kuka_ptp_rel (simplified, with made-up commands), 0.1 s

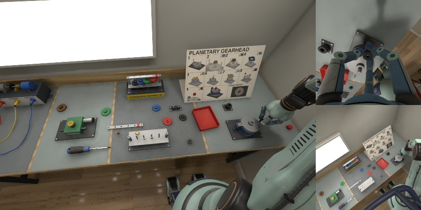R joints 49 27 114 11 34 125, 280 -344 91, 1 -1 -100, -100 6 -1, 19, tips 0 -19 146, 15 6 147, -13 12 146. Torso joints 267. Base. Head -6 58. Camera 42 202 700, 53 -5 -85, -10 -99 0

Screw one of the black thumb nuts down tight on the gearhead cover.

PTP_REL {A1 -0.07, A2 0.13, A3 -0.04, A4 -0.42, A5 -0.32, A6 6.37}
GRIP(20.2)
SET_thumb({thumb_x 0.0, thumb_y -2.6, thumb_z 0.4})
SET_index({index_x 3.2, index_y 1.0, index_z 0.2})
SET_middle({middle_x -2.8, middle_y 1.9, middle_z 0.0})
